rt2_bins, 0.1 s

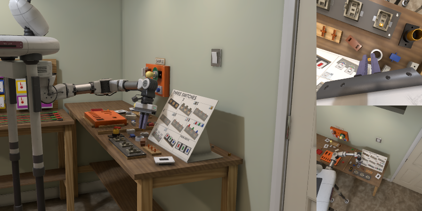R 568 -428 930, -26 -3 -97, -22 98 3, 11. Base. Camera -575 -1769 1348, 67 72 -17, 73 -68 1

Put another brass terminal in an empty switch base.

0 110 120 128 129 135 108 236 128 128 128
